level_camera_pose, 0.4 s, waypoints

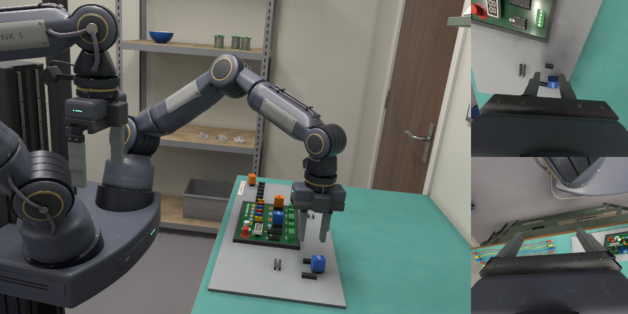R -210 244 663, 0 100 0, 22 0 98, 110. L 205 445 855, 0 100 1, 100 0 3, 38. Base. Camera 526, 2 30 95, 100 -7 0
R447561416500600500522500598110 L551611464500600501600500503038 B500500500

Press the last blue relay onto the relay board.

L555613455500600500600500507038
